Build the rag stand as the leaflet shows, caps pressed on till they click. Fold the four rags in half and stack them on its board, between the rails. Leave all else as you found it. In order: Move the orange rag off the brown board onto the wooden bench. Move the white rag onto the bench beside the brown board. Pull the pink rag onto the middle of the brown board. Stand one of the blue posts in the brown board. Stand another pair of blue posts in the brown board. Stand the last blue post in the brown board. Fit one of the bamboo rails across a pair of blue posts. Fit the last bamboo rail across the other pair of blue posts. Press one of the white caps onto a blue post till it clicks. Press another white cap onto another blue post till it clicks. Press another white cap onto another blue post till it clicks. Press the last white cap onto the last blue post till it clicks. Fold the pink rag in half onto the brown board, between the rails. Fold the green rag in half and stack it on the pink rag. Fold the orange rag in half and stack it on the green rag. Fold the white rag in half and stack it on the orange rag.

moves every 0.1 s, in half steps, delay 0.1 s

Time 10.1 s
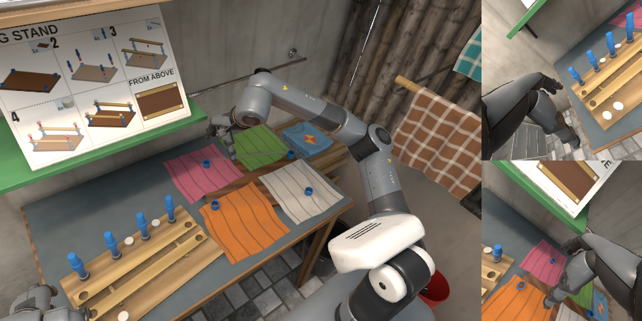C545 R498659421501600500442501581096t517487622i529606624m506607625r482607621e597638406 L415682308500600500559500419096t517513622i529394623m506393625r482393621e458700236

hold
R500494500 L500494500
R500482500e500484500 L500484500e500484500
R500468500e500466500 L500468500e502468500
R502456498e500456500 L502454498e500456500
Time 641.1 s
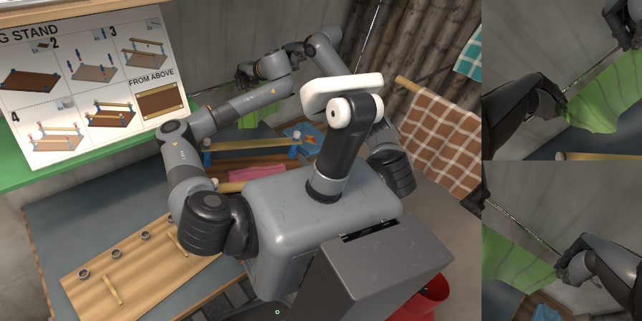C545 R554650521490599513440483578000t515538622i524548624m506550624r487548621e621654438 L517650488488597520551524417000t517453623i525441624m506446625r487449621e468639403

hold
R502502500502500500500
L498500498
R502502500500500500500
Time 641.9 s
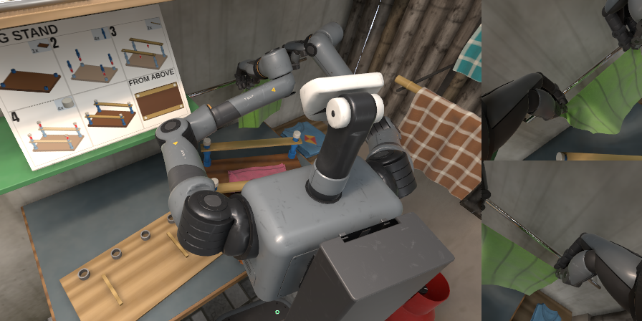C545 R554649521489598514440482578000t515538622i524548624m506550624r487548621e621654438 L518649488488597520551524417000t517453623i525441624m506446625r487449621e469639403

hold
hold
hold
hold
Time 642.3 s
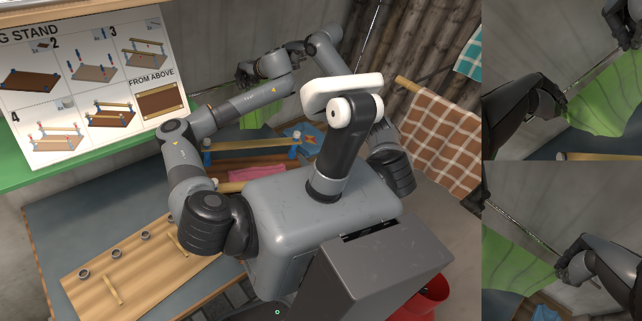C545 R554649521489598514440482578000t515538622i524548624m506550624r487548621e621654438 L518649488488597520551524417000t517453623i525441624m506446625r487449621e469639403

hold
hold
hold
hold
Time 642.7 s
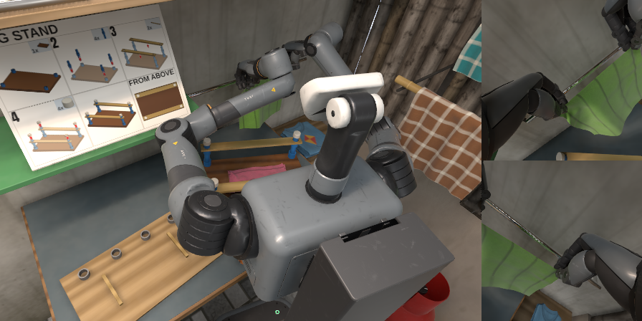C545 R554649522489598514440482578000t515538622i524548624m506550624r487548621e621654438 L518649488488597520551524417000t517453623i525441624m506446625r487449621e469639403

hold
hold
hold
hold
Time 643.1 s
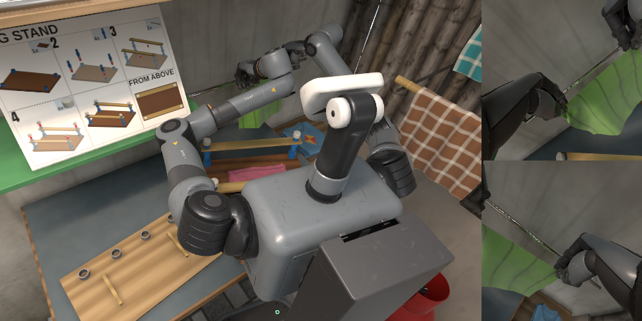C545 R554649522489598514440482578000t515538622i524548624m506550624r487548621e621654438 L518649488488597520551524417000t517453623i525441624m506446625r487449621e469639403

hold
hold
R500502500 L500502502
hold
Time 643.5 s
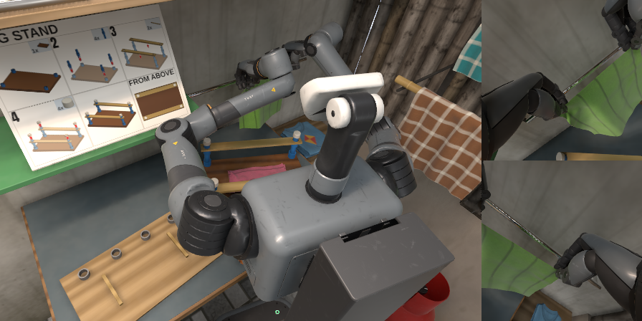C545 R554649521489598514440482578000t515538622i524548624m506550624r487548621e621654438 L518649488488597520551524417000t517453623i525441624m506446625r487449621e469639403

R500502500 L502500500
L502500500
L500500500
hold
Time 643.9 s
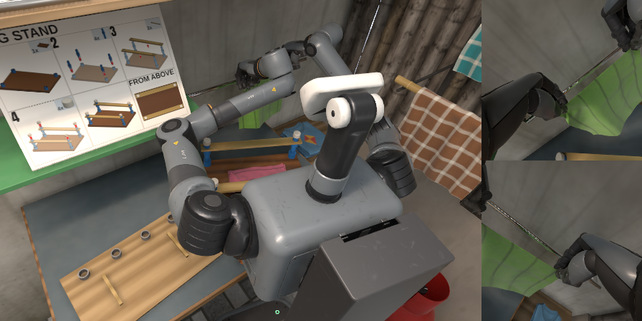C545 R554649521489598514440483578000t515538622i524548624m506550624r487548621e621654438 L518649488488597520551524417000t517453623i525441624m506446625r487449621e469639403

hold
hold
hold
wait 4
B496500500
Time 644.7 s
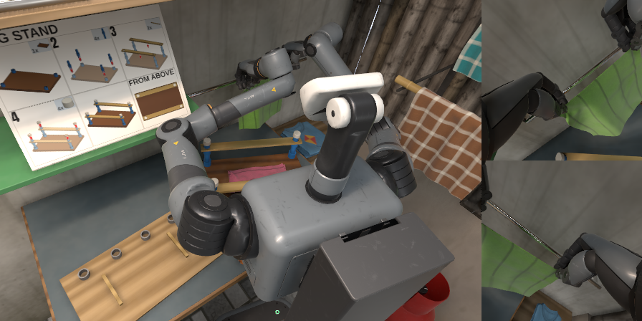C545 R553649521489598514440483578000t515538622i524548624m506550624r487548621e621654438 L518649488488597520551524417000t517453623i525441624m506446625r487449621e469639403

B484500500
B468500499
B456500497
B450500496
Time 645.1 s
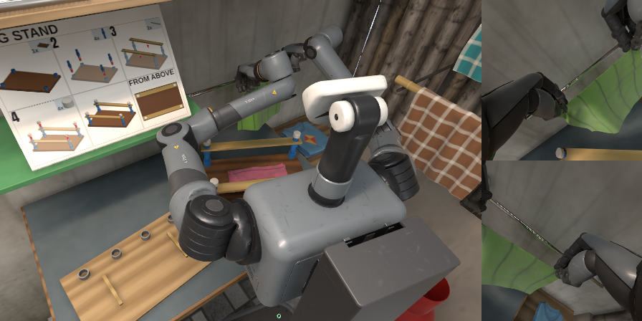C545 R554651517490599513439484578000t515538622i524549624m506550624r487548621e623654432 L518651484488597519552523417000t517453623i525441624m506446625r487449621e471639396

B451501496
R502496494 B458501497
B473501499
L491514519498500500500
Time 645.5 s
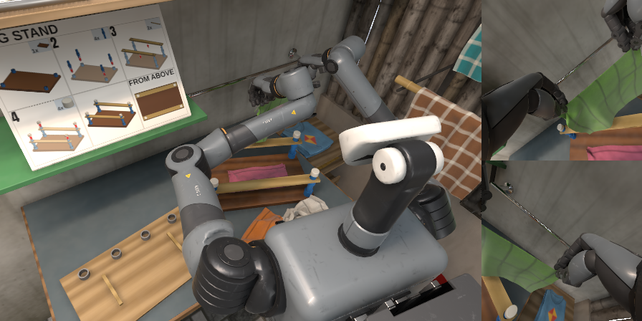C545 R565647494489598515440481578000t515538622i524548624m506550624r487548621e631654412 L529648460487597521550525417000t517453623i525441624m506446625r487449621e479639378

hold
hold
hold
hold
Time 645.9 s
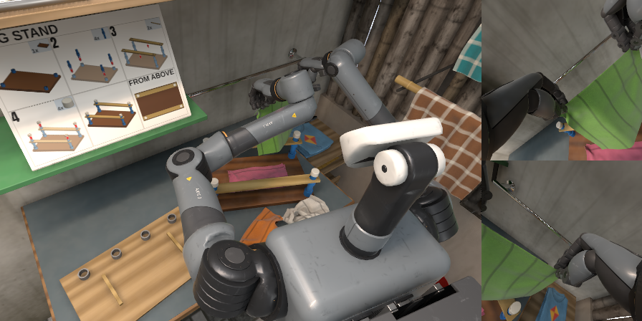C545 R564650495490599514440483578000t515538622i524549624m506550624r487548621e632655410 L529650462488597520550524417000t517453623i525441624m506446625r487449621e480639376

hold
hold
L498502504
hold
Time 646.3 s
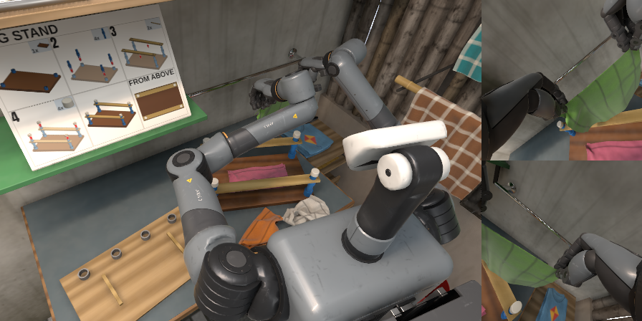C545 R564649494490598514440483578000t515538622i524549624m506550624r487548621e632654410 L529649460488597521551524417000t517453623i525441624m506446625r487449621e480639376

hold
B500500500
hold
hold
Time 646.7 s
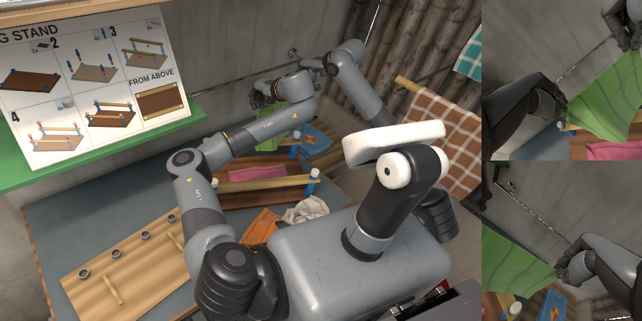C545 R564649493489598514440483578000t515538622i524548624m506550624r487548621e632654410 L529649460487597521551524417000t517453623i525441624m506446625r487449621e480639376

hold
hold
hold
hold
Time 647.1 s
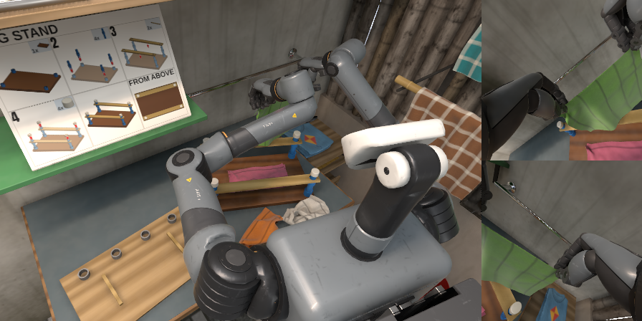C545 R564649494490598514440483578000t515538622i524548624m506550624r487548621e632654410 L529649460487597520551524417000t517453623i525441624m506446625r487449621e480639376

hold
hold
hold
hold
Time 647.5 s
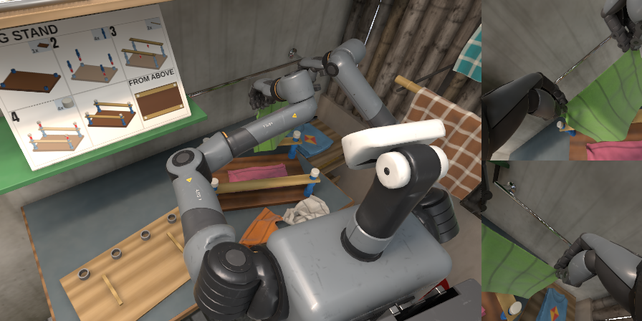C545 R564649494490598514440483578000t515538622i524549624m506550624r487548621e632654410 L529649460487597520551524417000t517453623i525441624m506446625r487449621e480639376

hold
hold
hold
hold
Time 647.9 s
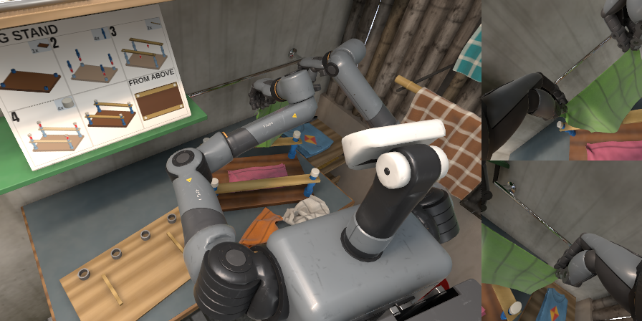C545 R564649494490598514440483578000t515538622i524548624m506550624r487548621e632654410 L529649460487597520551524417000t517453623i525441624m506446625r487449621e480639376

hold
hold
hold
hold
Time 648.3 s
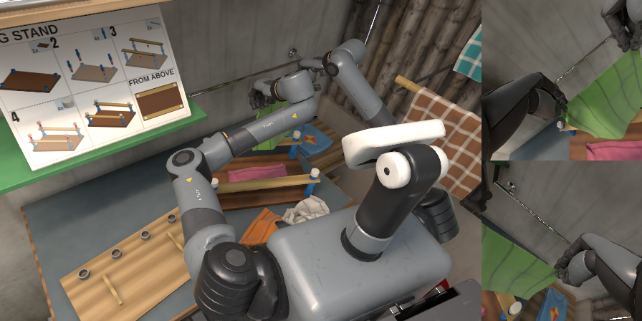C545 R564649494490598514440483578000t515538622i524549624m506550624r487548621e632654410 L529649460487597520551524417000t517453623i525441624m506446625r487449621e480639376

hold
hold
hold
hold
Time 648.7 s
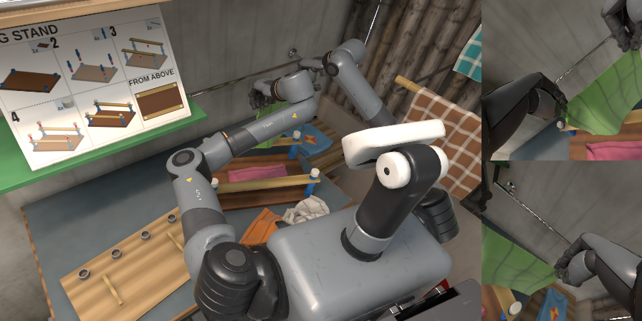C545 R564649494490598514440483578000t515538622i524549624m506550624r487548621e632654410 L529649460487597520551524417000t517453623i525441624m506446625r487449621e480639376

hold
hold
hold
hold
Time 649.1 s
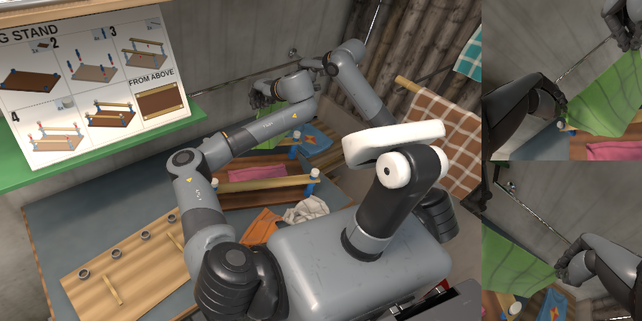C545 R564649494490598514440483578000t515538622i524549624m506550624r487548621e632654410 L529649460487597520551524417000t517453623i525441624m506446625r487449621e480639376

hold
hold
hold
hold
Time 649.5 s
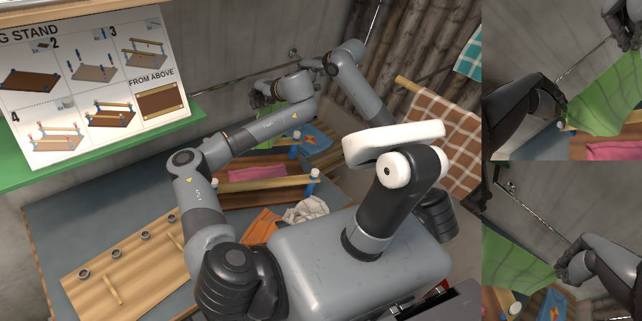C545 R564649494490598514440483578000t515538622i524549624m506550624r487548621e632654410 L529649460487597520551524417000t517453623i525441624m506446625r487449621e480639376

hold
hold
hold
R499494492502502502500 L496496498500502500500
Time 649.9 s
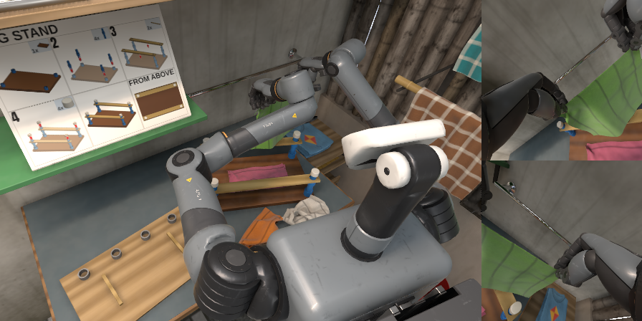C545 R564649494490598514440483578000t515538622i524549624m506550624r487548621e632654410 L529649460487597520551524417000t517453623i525441624m506446625r487449621e480639376

R495488484504504502500 L490492495500504500500
R492482475506506504500 L483486491502506500500
R488480469508508506500 L479484489502508500500
R486480465508510504500 L477484489502510502500
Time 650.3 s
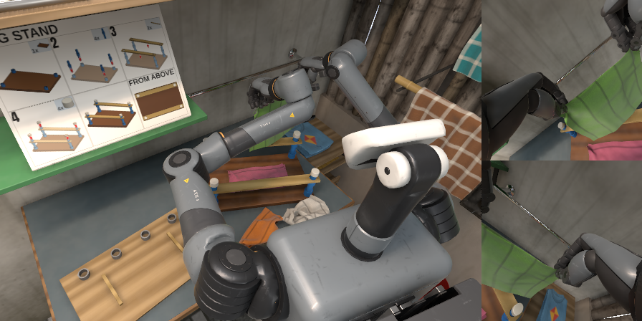C545 R563647491488598517442479579000t515538622i524548624m506550624r487548621e633656409 L527648460488597521548525416000t517453623i525441624m506446625r487449621e477639375

R484484465506512504500 L477484489502510502500
R484490465504512502500 L477486489502510500500
R484492463502510502500 L475490488500510500500
R484496461502510502500 L473494488500512500500
